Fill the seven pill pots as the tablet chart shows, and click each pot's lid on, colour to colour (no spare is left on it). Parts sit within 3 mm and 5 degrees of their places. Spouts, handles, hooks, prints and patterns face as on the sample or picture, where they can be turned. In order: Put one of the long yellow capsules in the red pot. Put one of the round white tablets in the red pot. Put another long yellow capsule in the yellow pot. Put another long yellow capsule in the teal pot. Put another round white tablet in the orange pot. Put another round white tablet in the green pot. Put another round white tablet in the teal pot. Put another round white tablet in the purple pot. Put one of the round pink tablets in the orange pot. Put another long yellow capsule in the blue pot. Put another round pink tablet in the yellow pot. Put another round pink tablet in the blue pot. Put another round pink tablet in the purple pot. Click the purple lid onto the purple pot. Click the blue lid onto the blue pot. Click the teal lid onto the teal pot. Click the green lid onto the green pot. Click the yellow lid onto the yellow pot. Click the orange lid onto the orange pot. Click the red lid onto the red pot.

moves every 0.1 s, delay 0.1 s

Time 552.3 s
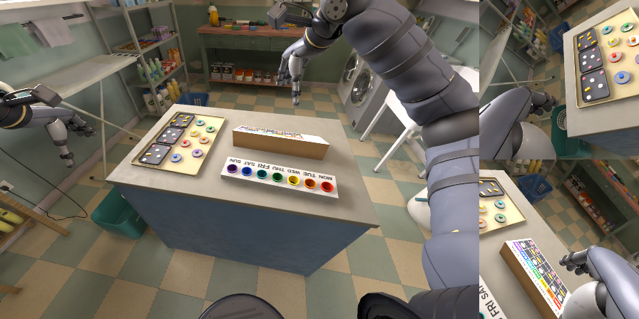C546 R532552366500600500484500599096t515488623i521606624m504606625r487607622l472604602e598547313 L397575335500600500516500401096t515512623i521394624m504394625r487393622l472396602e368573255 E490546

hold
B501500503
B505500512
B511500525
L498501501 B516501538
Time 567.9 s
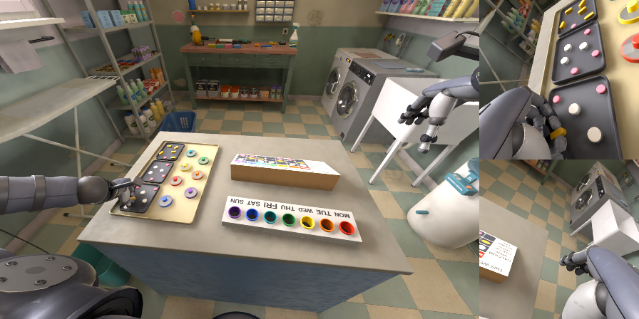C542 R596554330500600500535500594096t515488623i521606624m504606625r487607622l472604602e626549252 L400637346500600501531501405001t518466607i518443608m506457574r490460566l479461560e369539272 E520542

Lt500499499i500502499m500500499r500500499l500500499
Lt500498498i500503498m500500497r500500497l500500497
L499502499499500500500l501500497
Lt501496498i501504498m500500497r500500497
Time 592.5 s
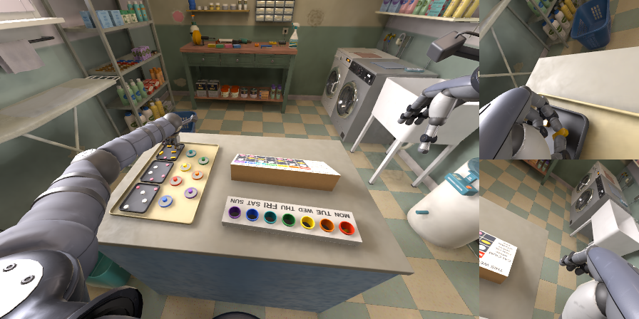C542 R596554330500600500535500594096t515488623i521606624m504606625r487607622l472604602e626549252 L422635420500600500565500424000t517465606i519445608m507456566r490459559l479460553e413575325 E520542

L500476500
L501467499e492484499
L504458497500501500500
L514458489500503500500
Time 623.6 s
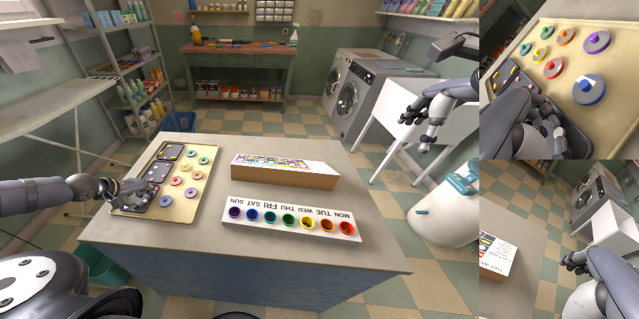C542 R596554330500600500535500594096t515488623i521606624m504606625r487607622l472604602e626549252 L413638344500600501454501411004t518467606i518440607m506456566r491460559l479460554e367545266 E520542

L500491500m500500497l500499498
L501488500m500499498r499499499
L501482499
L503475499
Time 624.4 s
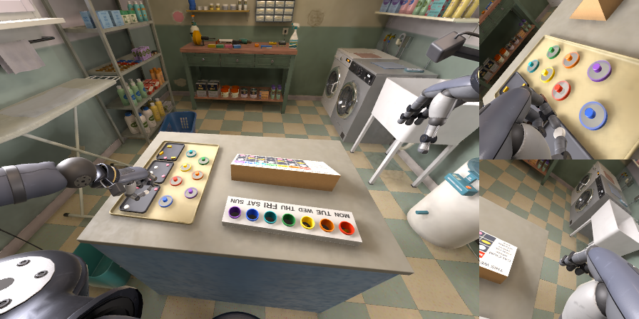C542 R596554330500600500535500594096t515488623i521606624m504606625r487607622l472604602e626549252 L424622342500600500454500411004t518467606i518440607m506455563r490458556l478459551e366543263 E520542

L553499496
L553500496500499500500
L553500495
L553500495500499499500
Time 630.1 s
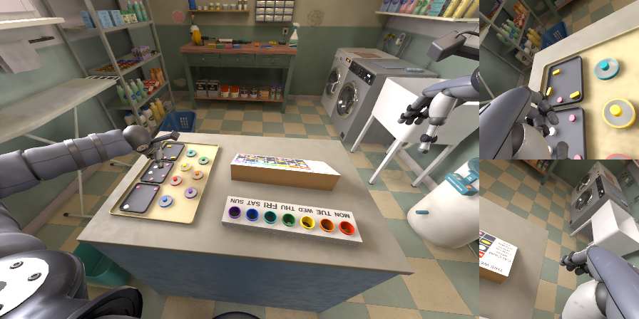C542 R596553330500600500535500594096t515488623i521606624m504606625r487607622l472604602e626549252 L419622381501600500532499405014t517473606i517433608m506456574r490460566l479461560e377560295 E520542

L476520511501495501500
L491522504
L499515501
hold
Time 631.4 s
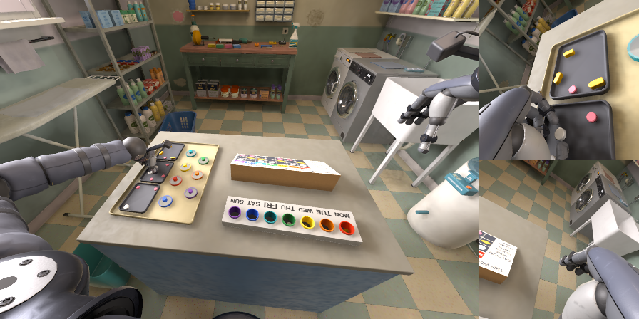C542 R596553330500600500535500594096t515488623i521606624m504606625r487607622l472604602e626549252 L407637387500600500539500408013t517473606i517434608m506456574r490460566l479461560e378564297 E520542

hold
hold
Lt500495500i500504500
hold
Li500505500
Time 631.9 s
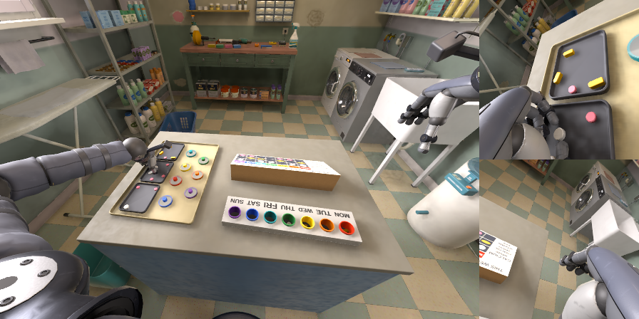C542 R596553330500600500535500594096t515488623i521606624m504606625r487607622l472604602e626549252 L407637387500600501539501408011t517472606i518435607m506456574r490460566l479461560e378564297 E520542

Li500504500
Lt500498500i500504500
Li500504501
Li500500501
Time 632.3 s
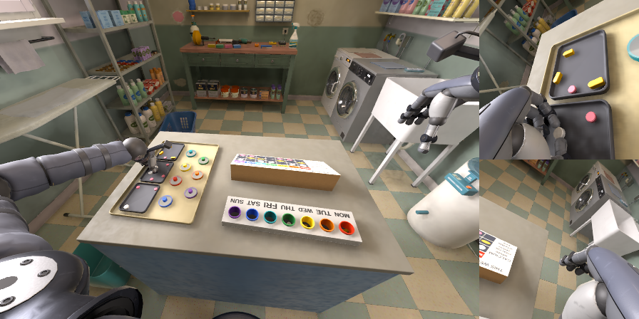C542 R596553330500600500535500594096t515488623i521606624m504606625r487607622l472604602e626549252 L407637387500600501539501408005t517468606i518439607m506456574r490460566l479461560e378564297 E520542

Li500501499
Lt501497498i501503498m500500497r500500497l500500497
Ll501500497
Lt501496499i501505499m500500497r500500497
Lt500497499m500500497r500500497l501499498
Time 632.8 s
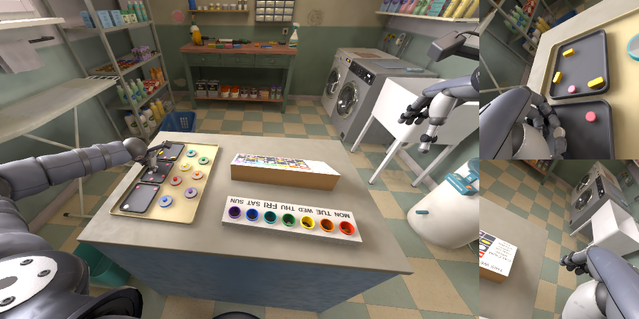C542 R596553330500600500535500594096t515488623i521606624m504606625r487607622l472604602e626549252 L407638387500600500539500408004t518467606i519440607m506456572r490460564l479461557e378564297 E520542

Lm500500497r500500497l500500498
Lt500496498m500500497l500500498
Lm500500497r500500497l500500498
L500500500
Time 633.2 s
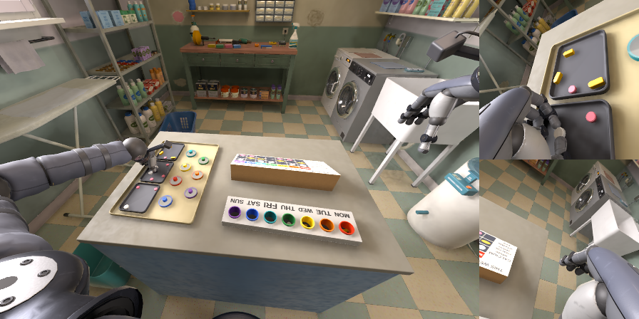C542 R596553330500600500535500594096t515488623i521606624m504606625r487607622l472604602e626549252 L407637387500600501539501408004t518467606i519441607m507456568r490460561l479460555e378564297 E520542

L500497500m500500497r500499497l500499498
L500493500
L500490500m500500497l500499498
L501484500m500499498r499499499
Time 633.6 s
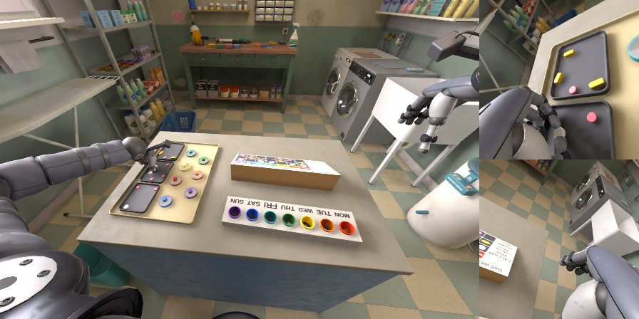C542 R596553330500600500535500594096t515488623i521606624m504606625r487607622l472604602e626549252 L407636387500600500539500408003t518467606i519440608m507456565r491459558l479459553e378564296 E520542

L501477499
L508472496
L522472490500502500500t500497499r500499499l500499499
L535478483500504500500
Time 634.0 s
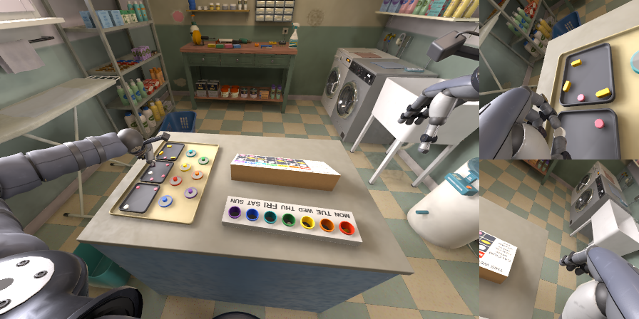C542 R596553330500600500535500594096t515488623i521606624m504606625r487607622l472604602e626549252 L409627386500600500539500408004t518467606i519440608m507455563r490459557l478459552e377562295 E520542

L544489479499505500500e502497505
L548497478499506500500
L549499478500507500500
L549501477500507500500
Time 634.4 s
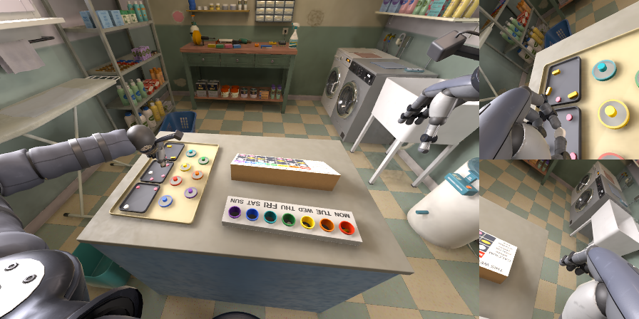C542 R596553330500600500535500594096t515488623i521606624m504606625r487607622l472604602e626549252 L429621376500600500531500405004t517467606i519441608m507455563r490458556l478458551e379561298 E520542

L548500477500507499500
L549500477499508499500
L549500476499509500500
L549501477500509500500
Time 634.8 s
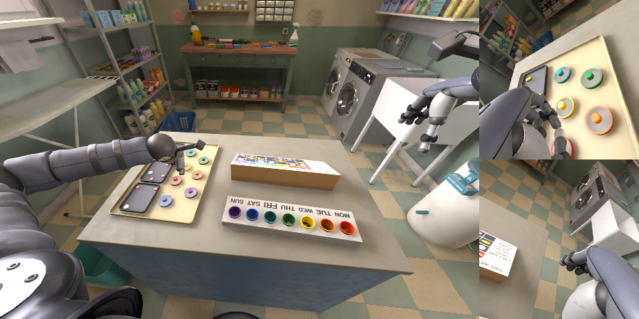C542 R596553330500600500535500594096t515488623i521606624m504606625r487607622l472604602e626549252 L448621367500600500522500402004t517467606i519441608m507455563r490458556l478458551e382564303 E520542

L549501477500509500500e523509523
L549500477500509500500
L549499477500509500500
L549500477499509500500
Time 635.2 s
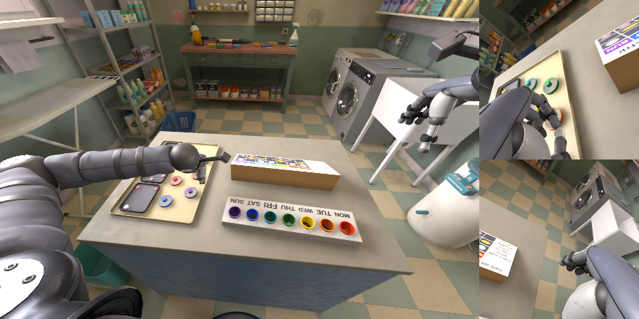C542 R596553330500600500535500594096t515488623i521606624m504606625r487607622l472604602e626549252 L469621357500600501508501400004t517467606i519441608m507455563r490458556l478458551e392569312 E520542

L548500477499509500500
L548500477500509500500e537510522
L548500476500509499500e540509520
L548500475500509499500e543510518
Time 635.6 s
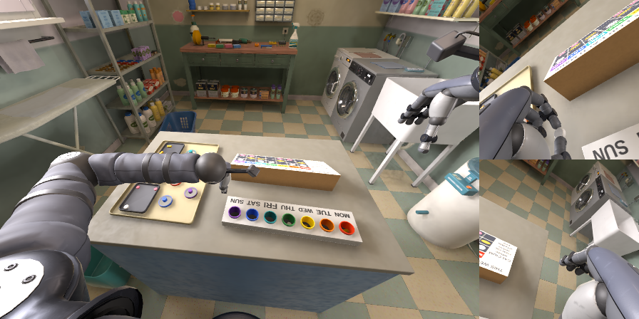C542 R596553330500600500535500594096t515488623i521606624m504606625r487607622l472604602e626549252 L490621347500600500495500400004t517467606i519441608m507455563r490458556l478458551e407574322 E520542

L547500474500508500500e546509517
L546500473500508500500
L544500470500507500500i501505497r500499500
L537503467500507500500
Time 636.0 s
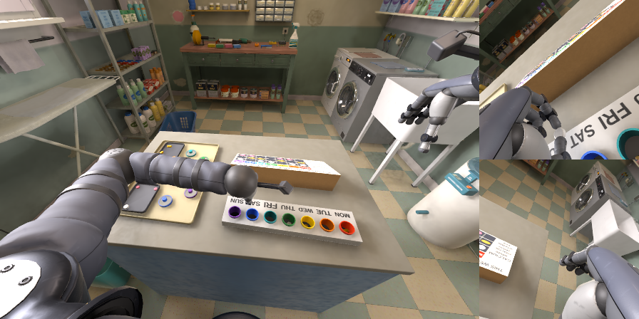C542 R596553330500600500535500594096t515488623i521606624m504606625r487607622l472604602e626549252 L513621334500600500481500402004t517467606i519441608m507455563r490458556l478458551e432580330 E520542

L526508466500506500500
L515513473500505500500e520509499
L506516487
L501514496500502500500
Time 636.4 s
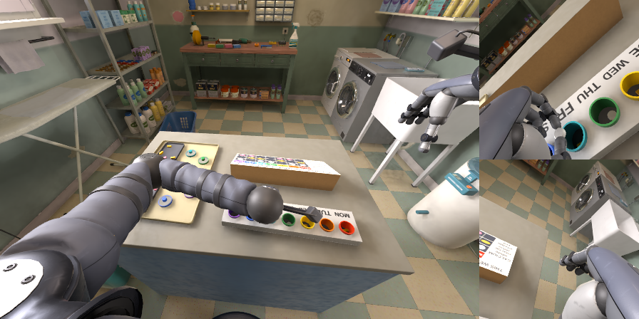C542 R596553330500600500535500594096t515488623i521606624m504606625r487607622l472604602e626549252 L522624322500600501474500404004t517467606i519441608m507455563r490457556l478458551e442583330 E520542

hold
hold
L500500501
hold
Lt500498499i500502499
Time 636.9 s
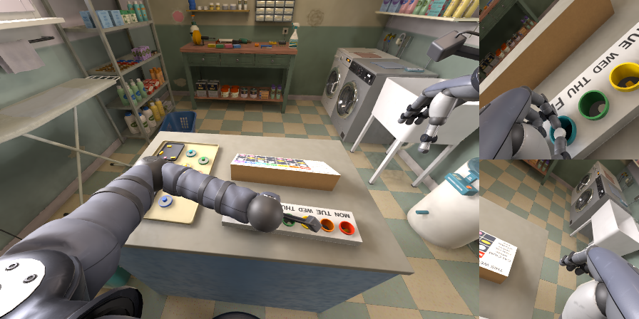C542 R596553330500600500535500594096t515488623i521606624m504606625r487607622l472604602e626549252 L523628321500600501472500404004t517467606i519441608m507455563r490457556l478458551e442585329 E520542

L500499500t499500500i500501500
L500498500t500502500i500498500
L500497500t500504502i500497500
L497493501t501504500i500496499
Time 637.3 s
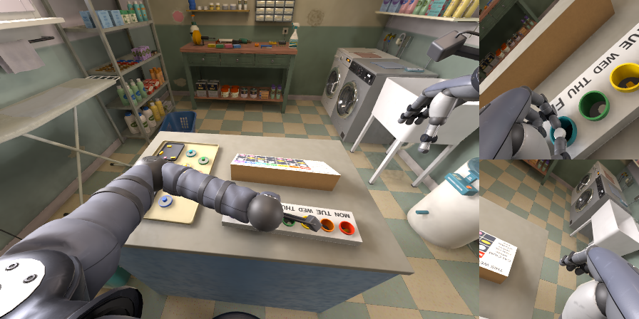C542 R596553330500600500535500594096t515488623i521606624m504606625r487607622l472604602e626549252 L523628321500600500472500404005t517468607i519440608m507455563r490457556l478458551e442585329 E520542

L491485504t500505500i499494500m500501503r500501502l500501501
L480484509500499500500t500503499m500500506r500503503l501503503
L466490516m500500506r500502506l500502504
L456495521499498499500m500500506r500501504l501502506e446485492
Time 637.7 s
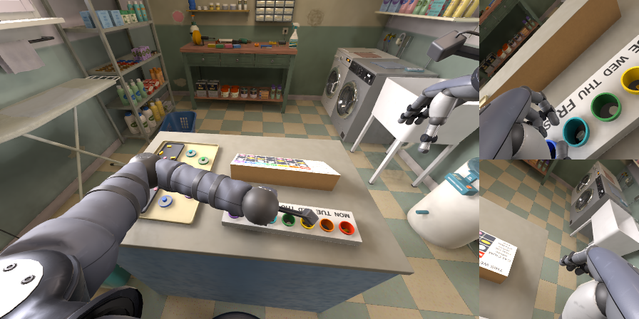C542 R596553330500600500535500594096t515488623i521606624m504606625r487607622l472604602e626549252 L518623323500600501473500404013t517473607i518434608m507456566r490458558l478459552e437582330 E520542

L451498523499497499500m500501505r500500503
L450499523500496500500m500501504r500500502l501500504
L451500523500495501500m500500503r500500502l500500502
L451500523500495500500r500500502l500500502
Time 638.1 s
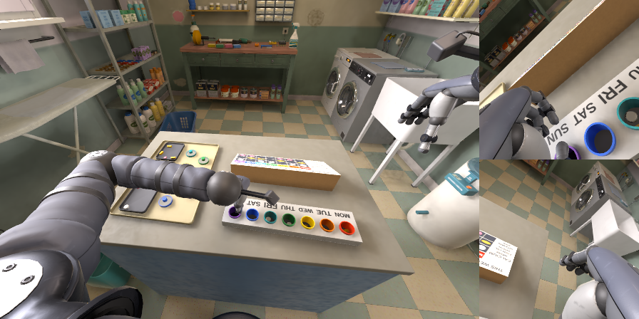C542 R596553330500600500535500594096t515488623i521606624m504606625r487607622l472604602e626549252 L499622333501600500477500403013t517473607i518433608m507457573r490460562l479461558e413576324 E520542

L451500523500495500500r500500502e452481471
L450501523500495500500r500500502e457480469
L451500524500495500500r500500502e462481468
L451500524500495500500
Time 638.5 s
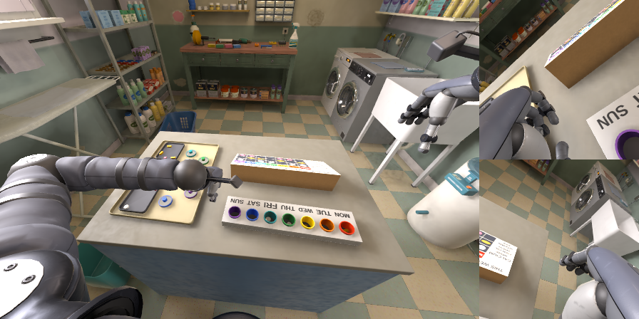C542 R596553330500600500535500594096t515488623i521606624m504606625r487607622l472604602e626549252 L477622343500600500484500401014t517473607i518433608m507456574r490460565l479461560e392569312 E520542

L451500524501495500500
L451500523500495501500
L451499523500495500500
L451500524500494500500
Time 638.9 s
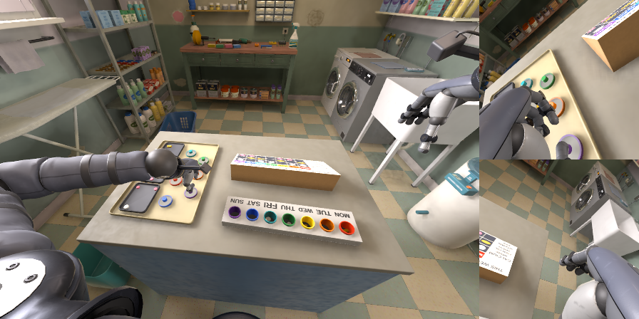C542 R596553330500600500535500594096t515488623i521606624m504606625r487607622l472604602e626549252 L456622354500600500491500400014t517473607i518433608m507456574r490460566l479461560e379562298 E520542

L451500524500494500500
L451500523500495500500
L450500523501495500500
L450500523501495500500
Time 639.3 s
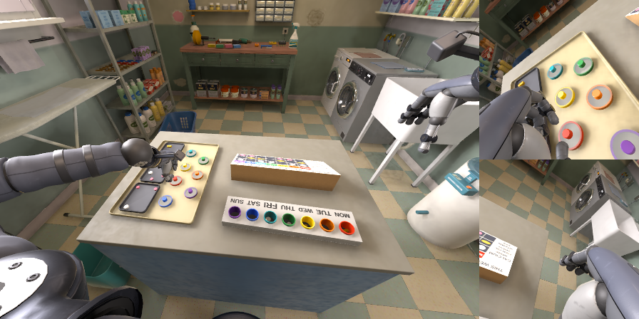C542 R596553330500600500535500594096t515488623i521606624m504606625r487607622l472604602e626549252 L435622364501600499499499400014t517473607i518433608m507456574r490460566l479461560e373557288 E520542

L451500523500496500500
L454504523500496501500
L458511521500496501500
L469518515500497500500
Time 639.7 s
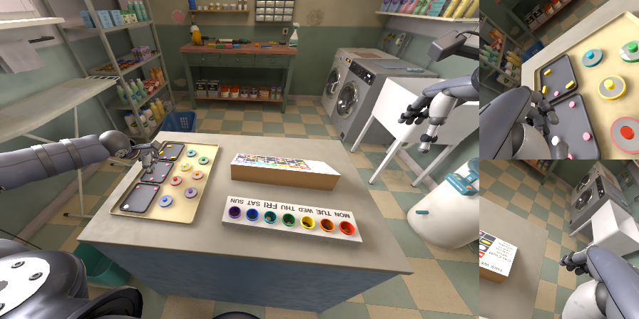C542 R596553330500600500535500594096t515488623i521606624m504606625r487607622l472604602e626549252 L413622375500600500506500400014t517473607i518433608m507456574r490460566l479461560e371555285 E520542

L485522507
L496518501501499500500
L500509499
hold
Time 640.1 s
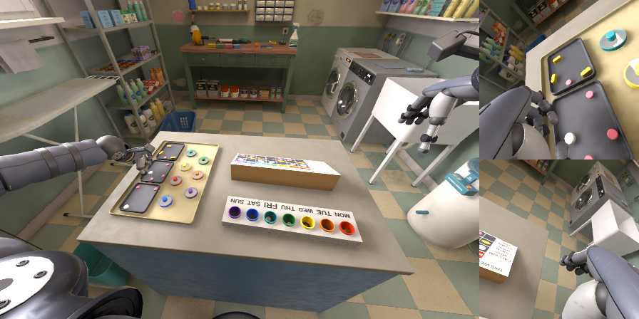C542 R596553330500600500535500594096t515488623i521606624m504606625r487607622l472604602e626549252 L405631379501600500509500400014t517473607i518433608m507456574r490460566l479461560e372556286 E520542

hold
hold
L500508500
L500516500
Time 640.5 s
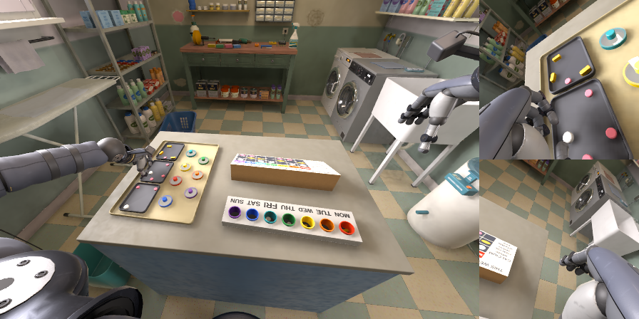C542 R596553330500600500535500594096t515488623i521606624m504606625r487607622l472604602e626549252 L405631379501600500509500400014t517473607i518433608m507456574r490460566l479461560e372556286 E520542

L500517500
L500512500
L501506500
hold
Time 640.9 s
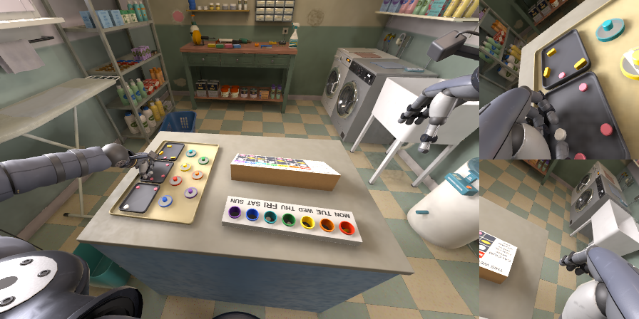C542 R596553330500600500535500594096t515488623i521606624m504606625r487607622l472604602e626549252 L405637379501600500509500400013t517473606i518433608m507456574r490460566l479461560e373558288 E520542

hold
hold
Lt500496500i500505500
hold
hold
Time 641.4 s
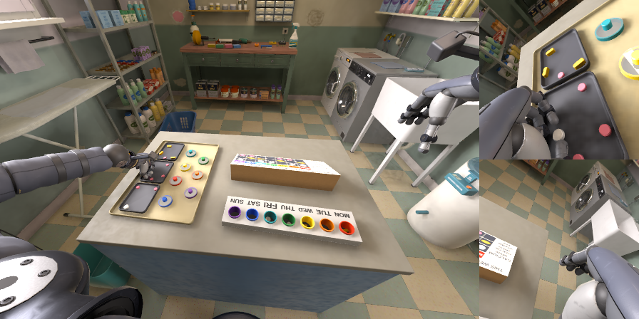C542 R596553330500600500535500594096t515488623i521606624m504606625r487607622l472604602e626549252 L405637379501600500509500400010t517471606i518435607m507456574r490460566l479461560e373558288 E520542

Lt500498500i500504501
Li500504500
Lt500498500i500504500
Lt500501500i500501500
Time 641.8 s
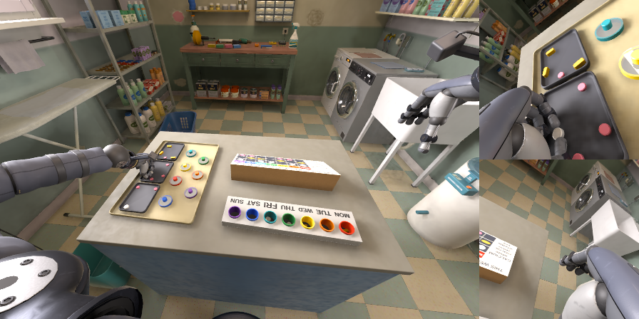C542 R596553330500600500535500594096t515488623i521606624m504606625r487607622l472604602e626549252 L405637379501600501509501400005t517468606i518440607m507456574r490460566l479461560e373558288 E520542

Lt500499499i500502499m500500498r500500498l500500499
Lt501497498i501503498m500500497r500500497l501500497
Lm500500497
Lt501496499i501504499m500500497r500500497
